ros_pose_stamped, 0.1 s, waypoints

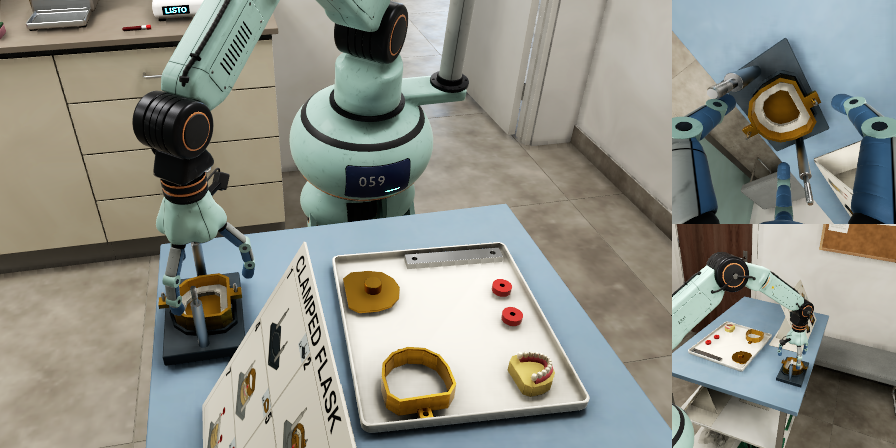R 442 -381 93, -1 0 -100, 88 47 -1, 118, tips 0 -67 147, 58 33 147, -59 33 147. Base. Camera 1155 -324 693, -79 17 -59, 21 98 -1
pose: {position: {x: 0.4422, y: -0.3808, z: 0.0930}, orientation: {x: -0.513, y: -0.859, z: 0.001, w: 0.004}}
gripper: {position: 0.1184}
thumb: {thumb_x: 0.0000, thumb_y: -0.0674, thumb_z: 0.1467}
index: {index_x: 0.0579, index_y: 0.0331, index_z: 0.1470}
middle: {middle_x: -0.0586, middle_y: 0.0335, middle_z: 0.1466}
base: {forward: 0.0000, left: 0.0000, turn_left: 0.000}

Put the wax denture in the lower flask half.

pose: {position: {x: 0.4426, y: -0.3803, z: 0.0997}, orientation: {x: -0.513, y: -0.859, z: 0.001, w: 0.003}}
gripper: {position: 0.1119}
thumb: {thumb_x: 0.0000, thumb_y: -0.0610, thumb_z: 0.1466}
index: {index_x: 0.0532, index_y: 0.0305, index_z: 0.1470}
middle: {middle_x: -0.0534, middle_y: 0.0304, middle_z: 0.1466}
base: {forward: 0.0002, left: 0.0000, turn_left: 0.000}
